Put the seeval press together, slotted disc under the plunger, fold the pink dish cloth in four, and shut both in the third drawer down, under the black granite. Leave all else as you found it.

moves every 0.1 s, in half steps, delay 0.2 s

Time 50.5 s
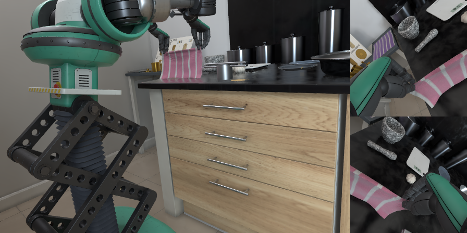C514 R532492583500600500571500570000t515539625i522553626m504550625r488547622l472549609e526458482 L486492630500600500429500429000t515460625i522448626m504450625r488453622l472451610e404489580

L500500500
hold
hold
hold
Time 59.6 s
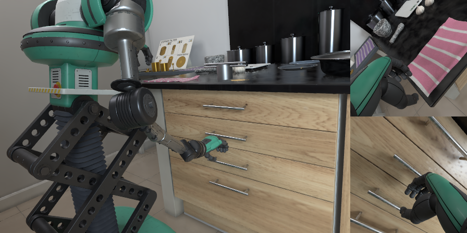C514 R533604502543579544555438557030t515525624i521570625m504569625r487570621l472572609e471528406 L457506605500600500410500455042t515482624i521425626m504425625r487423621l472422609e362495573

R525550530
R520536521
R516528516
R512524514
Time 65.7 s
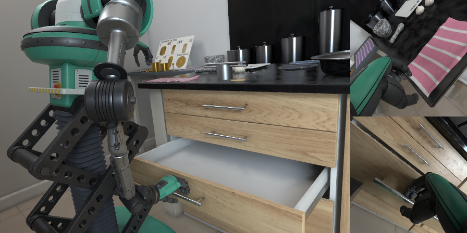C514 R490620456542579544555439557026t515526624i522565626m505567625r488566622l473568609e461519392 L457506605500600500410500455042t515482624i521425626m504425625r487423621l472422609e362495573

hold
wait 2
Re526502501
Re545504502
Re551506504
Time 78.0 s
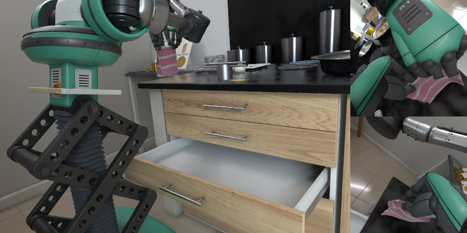C514 R480488577500600500430500571000t515535625i522550626m503549626r487548622l472549609e518476489 L498488596500600500430500572000t515462625i522448626m504450625r488453622l472451609e420477578

R442504408 L439506409500498500500e424546511
R438508400497498500500 L435508401e430548502
R439506399 L435506401499498502500
R439506402 L435506401
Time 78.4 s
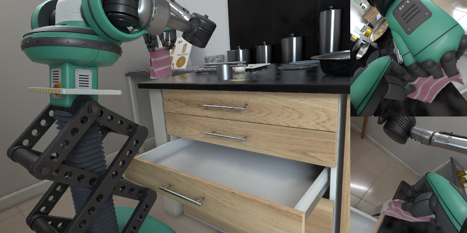C514 R472489564500600501430500571000t515535625i522550626m503549626r487548622l472549609e523481483 L489489583501600501429500571000t515462625i522448626m504450625r488453622l472451609e407485581

R439508402500498500500 L437510402499498502500
R441520403500496500500 L439520406499498502500
R448536410 L444538412
R467566436497498500500 L464566436
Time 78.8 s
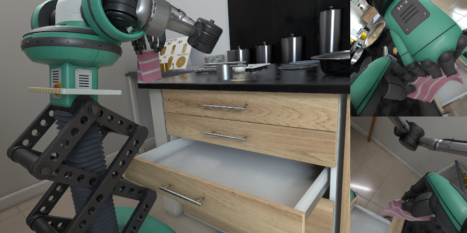C514 R461491546500600500429500570000t515535625i522550626m503549626r487548622l472549609e526486475 L478491565501600501429500570000t515462625i522448626m504450625r488453622l472451609e395493580

R486592464 L486594461497498500500
R500608483 L502610480
R509612491 L507614490
R511614495 L510612492
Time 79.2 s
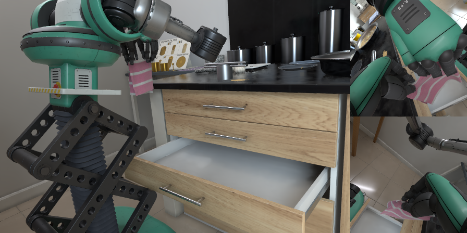C514 R452501530500600500428500569000t515535625i522550626m503549626r487548622l472549609e527494467 L469501549500600501428500569000t515462625i522448626m504450625r488453622l472451609e383500576

R511614495 L511612495
R511614495 L511612495
R511614495 L511612495
R509614497 L511612495
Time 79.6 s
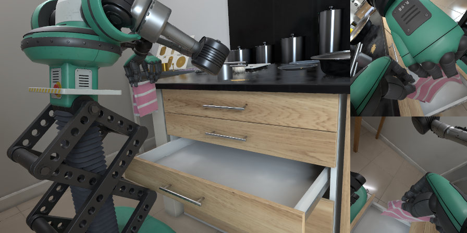C514 R453527528500600499428501569000t515535625i522550626m503549626r487548622l472549609e526504454 L471528547500600500428500569000t515462625i522448626m504450625r488453622l472451609e377507570

R509614497 L511612495
R511616495 L511612495
R511616495e485518473 L511612495
R513614495e486516478 L512610494500498497500
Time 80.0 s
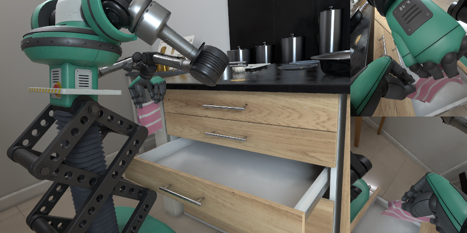C514 R455551527500600499427501569000t515535625i522550626m503549626r487548622l472549609e523510445 L473551546499600500428500569000t515462625i522448626m504450625r488453622l472451609e375513564

R515610493e485518482 L516606491
R521598488e489514480 L522594486
R527582482 L527580479
R535570478503502500500 L532568476
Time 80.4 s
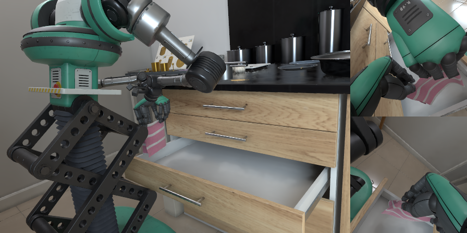C514 R458575525500600499427501569000t515535625i522550626m503549626r487548622l472549609e520514440 L475575545500600500427500569000t515462625i522448626m504450625r488453622l472451609e377519558

R539566471 L537564472502500501500
R542560468502500501500 L540556467
R541554465502500504500 L541550465503500502500
R542548464505500503500 L541546463505500503500
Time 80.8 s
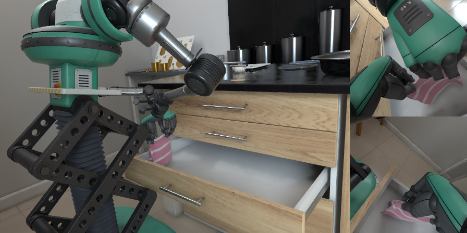C514 R464590521500600500428500569000t515535625i522550626m503549626r487548622l472549609e519515436 L481590540500600500428500569000t515462625i522448626m504450625r488453622l472451609e385524553

R544546462505502503500 L542544461505500503500
R542544461505502503500 L542544461505498503500
R542546461504500505500 L540544460505498503500
R542546461504500505500 L540542460505500503500
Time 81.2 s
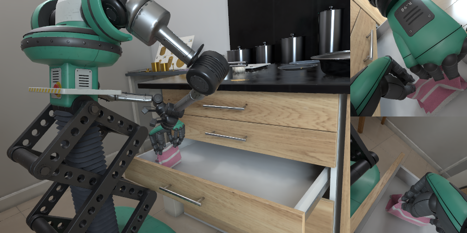C514 R473601513498600503428496569000t515535625i522550626m503549626r487547622l472549609e521513430 L490601533497600502428496569000t515462625i522448626m504450625r488453622l472451609e396527547

R542544461505500503500 L540542460505500503500
R541542463505500503500 L542542461505500503500
R538540463505500503500 L539538461505500503500
R535532468505500503500 L534532465505500503500e562484470
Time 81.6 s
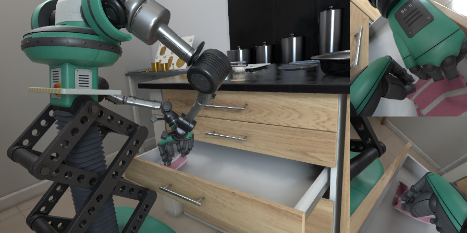C514 R481610505494600506428492569000t515536625i522550626m503549626r487547622l472549609e521512426 L498610525494600506428492569000t515462625i522448626m504450625r488453622l472451609e409527539

R529524472503500502500 L531524470503500502500e558478480
R527520475502500504500 L527520472502500501500e555476480
R523518477t502519494 L524516476500500503500r500499500e552476475
R515512486502500501500t501512496i499496498m501501499r500505500l499504501 L515510486502500501500t501488496i499505498m500499499r499495501l499496501e534484482
